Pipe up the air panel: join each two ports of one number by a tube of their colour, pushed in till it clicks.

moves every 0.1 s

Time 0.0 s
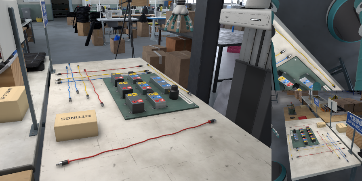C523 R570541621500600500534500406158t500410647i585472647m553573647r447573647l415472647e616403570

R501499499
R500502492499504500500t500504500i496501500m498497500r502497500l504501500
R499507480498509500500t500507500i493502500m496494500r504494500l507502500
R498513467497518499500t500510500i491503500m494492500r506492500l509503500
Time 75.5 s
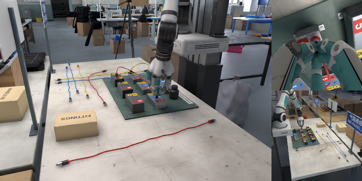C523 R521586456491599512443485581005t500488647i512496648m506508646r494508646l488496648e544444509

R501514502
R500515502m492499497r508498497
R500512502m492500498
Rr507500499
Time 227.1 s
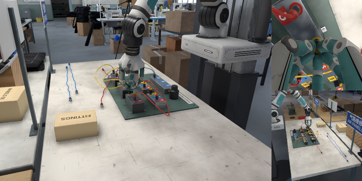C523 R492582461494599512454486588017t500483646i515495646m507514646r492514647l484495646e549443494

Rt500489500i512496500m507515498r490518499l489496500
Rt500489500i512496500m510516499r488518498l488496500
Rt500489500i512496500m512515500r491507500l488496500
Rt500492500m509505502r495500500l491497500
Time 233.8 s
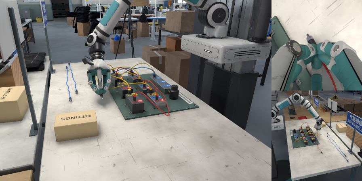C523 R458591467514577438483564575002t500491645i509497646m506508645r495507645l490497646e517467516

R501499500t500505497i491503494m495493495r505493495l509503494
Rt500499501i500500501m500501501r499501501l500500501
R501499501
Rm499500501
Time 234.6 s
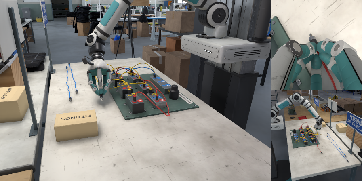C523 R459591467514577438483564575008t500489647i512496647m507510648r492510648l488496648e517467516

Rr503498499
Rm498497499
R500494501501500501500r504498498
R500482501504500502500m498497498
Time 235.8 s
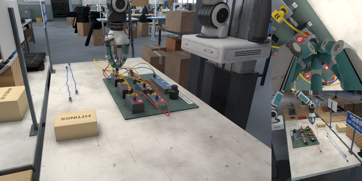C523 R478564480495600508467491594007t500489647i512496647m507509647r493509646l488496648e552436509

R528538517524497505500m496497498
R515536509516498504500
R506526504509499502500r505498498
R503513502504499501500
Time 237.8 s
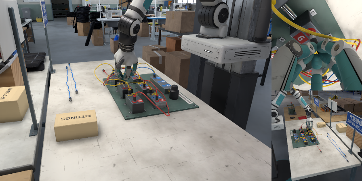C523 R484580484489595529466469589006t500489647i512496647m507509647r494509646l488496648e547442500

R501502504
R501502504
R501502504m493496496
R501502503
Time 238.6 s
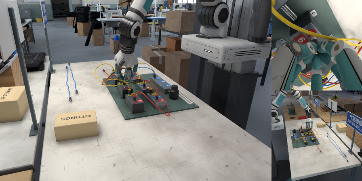C523 R484581484488595529466469589007t500489647i512496647m506509647r493509647l488496648e546442499

hold
R501501500r507498498
hold
Rr507497498
hold
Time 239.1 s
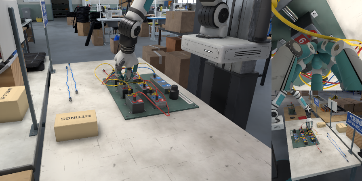C523 R485581484488595529466469589006t500489647i512496647m506509647r494509647l488496648e547442499

R501501500498500499500m493495495
R501501500497500498500r506498497
R500500500495500498500
R500500499494500498500r506498497
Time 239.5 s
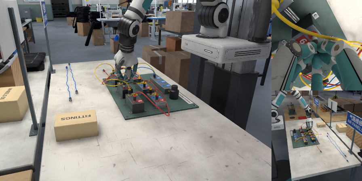C523 R484581483490596525465473590006t500489647i512496647m506509647r494509647l488496648e546442500

R501501500493500498500m493494496
R501501499493500497500
R501501499494500497500
R500501500495500498500r505498497
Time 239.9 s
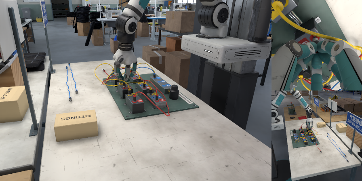C523 R484581482494598516465483592005t500489647i512496647m506508647r494508646l488496648e546441502

R501504501496500499500
R502507501
R503509502r506499498
R503511502
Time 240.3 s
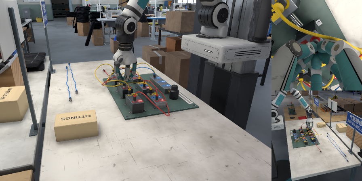C523 R484582482495599513464486592004t500489647i512496647m505507646r494507645l488496648e546441503

R503513502m495497497r506500499
R503514501
R502512501r505501501
Rm494499498r504502501
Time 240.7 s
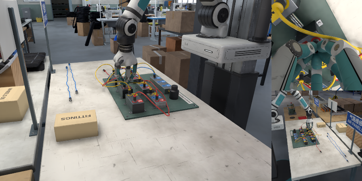C523 R485583482494599513465485592003t500488647i512495648m506506645r495506644l488495648e545442503

Rr504503502
Rm494500499
Rr503504503
Rm493500499
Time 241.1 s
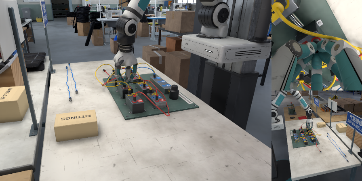C523 R485584482494599513465485592004t500488647i513495648m506507645r495507645l488496648e545442502

Rm494500500
Rm494501500r502504503
R502508501r502505503
R501504501
R500500501m494501499
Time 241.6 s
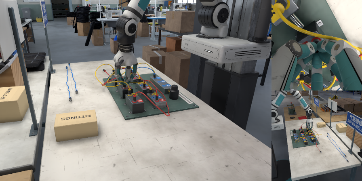C523 R485583482494599513464485592005t500488647i513496648m506508647r495508647l488496648e545442503

R500497501r501505502
R500496501t500498499i501500499m495503498r499507501l499500498
R500497501t500494500i504499499m498506498r497510501l496499499
Rt500491500i507497499m501509497r494513500l493497499
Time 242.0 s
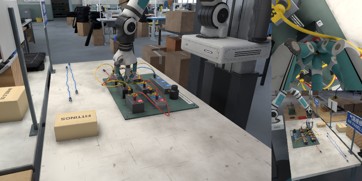C523 R484582482495599513464486592011t500487646i513496647m507511647r493511648l487496647e546441503

Rt500489500i510497500m504512497r492516499l490497500
Rt500489500i511496500m507515498r490518498l489496500
Rt500489500i512496501m511517500r491512499l488496501
R501499502t500489500i512496500m513517500r493505500l488496500
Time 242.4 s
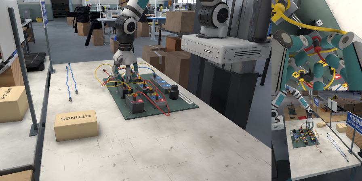C523 R484582482495599513464486592043t500473647i524492646m513524644r483528646l475492647e546441503

Rt500491500i510497500m512515500l490497500
Rm509511500
Rm504502502l497499500
R500498501m499494502
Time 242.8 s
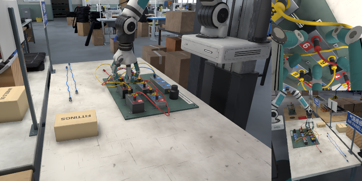C523 R485582482495599513464486592062t500464647i534489646m525538644r480529646l466489647e546441503

R500494501m496491502
R500487502500498500500
R500478504501494500500
R496473515503486499500
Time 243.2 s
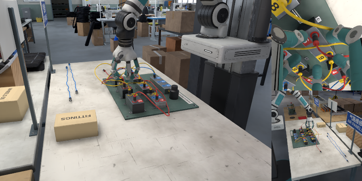C523 R484576483494599514460485591056t500464647i534489646m521530646r479529646l466489647e549439505

R490476532505476498500
R487484542507470497500
R487493543508468497500
R487498540508467496500
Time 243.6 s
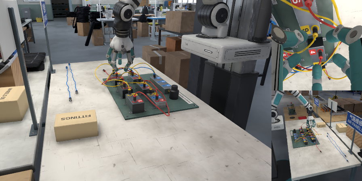C523 R479569499491598520426480565056t500464647i534489646m521529646r479529646l466489647e552436511

R488500538508467496500
R489501536509467495500
R490500534510467495500
R489500533510468494500
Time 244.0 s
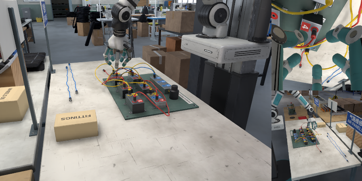C523 R473569514486595527403481517056t500464647i534489646m521529646r479529646l466489647e550436515

R490500532510468493500
R490500531510468493500
R491500531511469492500
R491500531512469492500
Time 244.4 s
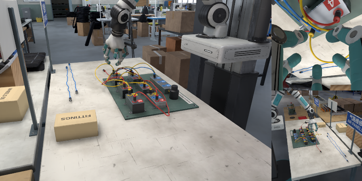C523 R468570529482592534406494467056t500464647i534489646m521529646r479529646l466489647e547437519

R491500531512469491500
R491500531512470490500
R490500531512470490500
R490502532512470489500
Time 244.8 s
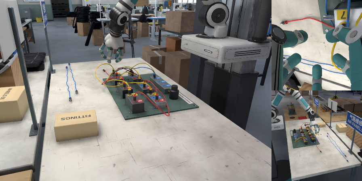C523 R463570542478589541432516428056t500464647i534489646m521529646r479529646l466489647e545438523

R491504532513471489500
R490506532514471488500
R490509533514471488500
R490513534514472487500
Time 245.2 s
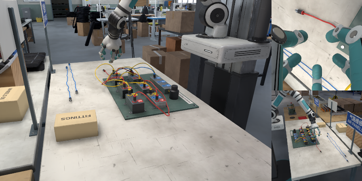C523 R457573557474584548475541413056t500464647i534489646m521529646r479529646l466489647e539442527

R490516534514472486500
R489520535514473486500
R488525538514474487500
R489524535512478489500
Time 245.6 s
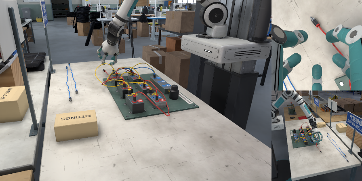C523 R452582573470579553521560423056t500464647i534489646m521529646r479529646l466489647e530450533

R492519527509485491500
R496512517506491495500
R499504507
hold
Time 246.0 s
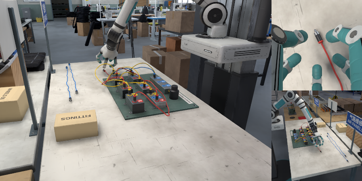C523 R449588581468577556539564434056t500464647i534489646m521529646r479529646l466489647e526456537

hold
hold
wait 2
R501499499
hold
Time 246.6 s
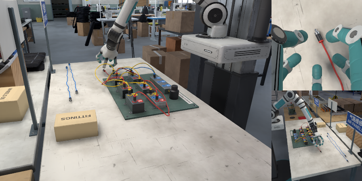C523 R449588581468577556538564434056t500464647i534489646m521529646r479529646l466489647e526456537

hold
hold
R497510508t500504500i497501500m499498500r501497500l503501500
R493521515t500507500i494502500m497495500r503495500l507502500
R493523515t500507500i491503500m495492500r505492500l510503500
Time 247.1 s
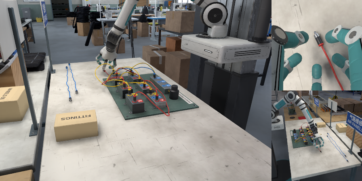C523 R447593584468577556538564434051t500468647i532490647m520528646r480527646l468490647e523460539

R495519510t500505500i495501500m495492500r503496500l505502500
R498515505t500505500i495501500m497496500r503496500l505502500
R501512501t500505500i495502500m497496500r503496500l504501500
R501507499t500508500i492503500m496495500r505493500l507502500
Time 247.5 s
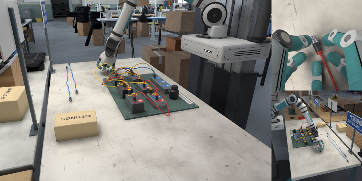C523 R445600587468577556538564434035t500475647i525492647m515520646r484521646l475492647e519466541

R502503498t500509500i490503500m494493501r506493501l509503500
R502502499t500511500i489504500m493493501r507492501l511504500
R502502499t500506500m493493501r506493501l506502500
R502502498t500506500m497497500r504496500l506502500
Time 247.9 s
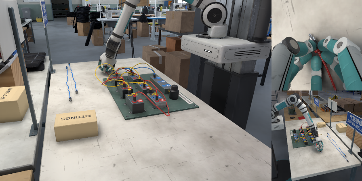C523 R446602586468577556538564434013t500486647i514496647m509511647r491511647l485495647e518467541

R502501498t500505498i494502497m496496497r504496497l507502497
R502501498t500515491i480506486m487484486r513484486l521507486
R502501498t500523484i469510475m480475475r520475475l532511474
hold
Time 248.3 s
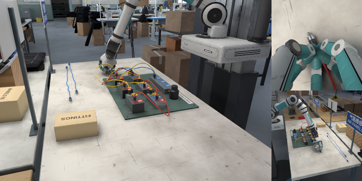C523 R446603585468577556538564434002t500492644i509497644m506507645r494507645l491497645e518467541

Rt500496502i503499502m502503502r498503502l497499502
Rt500499500i498501499m498498499r502498499l503501499
Rt500502499i496501498m496496497r503496497l505502497
R501497500i493503496m495495496r505494496l508503495
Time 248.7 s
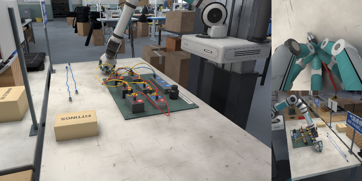C523 R446602585468576556538564434005t500489646i511496646m507508646r493508646l489496646e518467541

R501495500t500505497i492503495m494494495r505494495l509503494
R501494500t500506497i491503495m494493495r506493495l510503495
R501496500t500507496i490504494m493492494r507492494l510504494
Rt500507496i489504493m492491493r507491493l511504493
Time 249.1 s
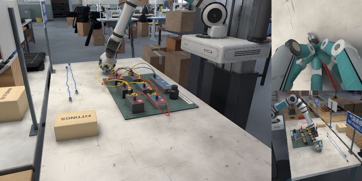C523 R446601585468577556538564434004t500491645i510497645m507508645r494508645l492496645e519466540

Rt500504498i492503496m494494496r505493496l507504496
R501497500t500502499i495502497m496496497r504495497l505502497
R501494499m496495497l505502497
R501489499t500499501i500500501m499500501r499501501l499500501
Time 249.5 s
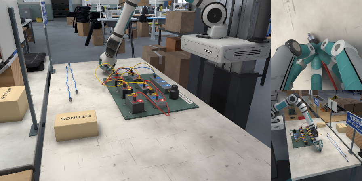C523 R446600585468577556538564433005t500490646i510497646m507508646r493508646l490496646e519465540

R502485500t500505497i492503495m494493495r506493495l509503495
R501487500t500514492i480506487m487483486r513483486l521507486
R501494500t500500501i499500500m499500500r502500500l501500500
Rt500499501l499500501
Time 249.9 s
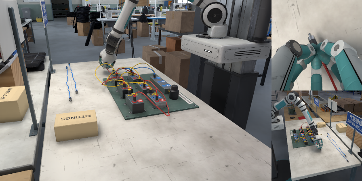C523 R447595585468577556538564434004t500490646i510497646m506508646r494508646l491497646e521462540

hold
hold
R501490500m498499499
R501483500m497498499r503498499
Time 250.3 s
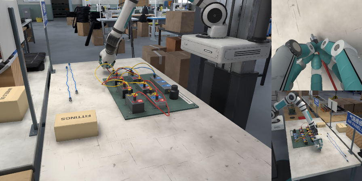C523 R446594585468577556538564434009t500488647i512496647m508510648r492510648l489496648e522461540

R501487500
Rm497498498r503498498
R501499500
Rm496498498r504498498
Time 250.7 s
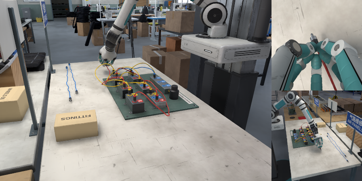C523 R446591585468577556538564434008t500488647i512496647m508510647r492510647l489496648e524459540

Rm496497498
R501497500500501500500r504497498
R501485500497502501500m496497497
R501470500494504503500m495497497r505497497
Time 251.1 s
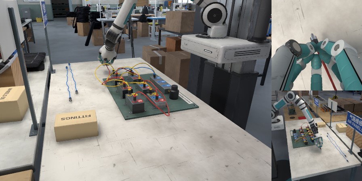C523 R446588585469577555537563432008t500488647i512496647m508509647r492509647l489496648e525457539

R502456500491507504500
R503448498488509505500m495497497r505497497
R512449488484512506500
R523455474481515506500m494497497
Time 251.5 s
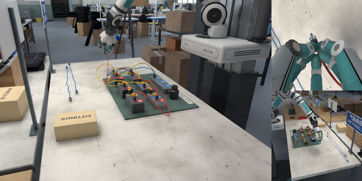C523 R449568583469584544522552417007t500488647i511496647m508509647r493509647l489496648e539443539

R533469463479518506500
R539486455477520505500r506497497
R541497452476521504500m494497497
R542500451475522502500
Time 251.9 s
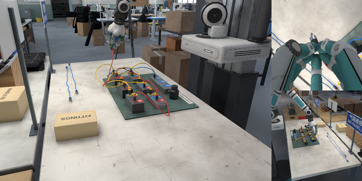C523 R465560564472593523491521403007t500488647i511496647m507509647r493509647l489496648e556433534

R543500452476522501500
R543500452476521499500m493496496
R543505452477520498500r506496496
R541511453479520497500r507496496
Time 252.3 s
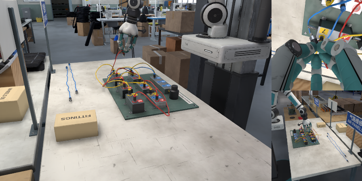C523 R484561542475597498460488409007t500488647i511496647m507509647r493509647l489496648e569427531

R533525463481518495500
R522541476484514495500m493497496
R512546488488511496500
R506538496491508497500m492497497
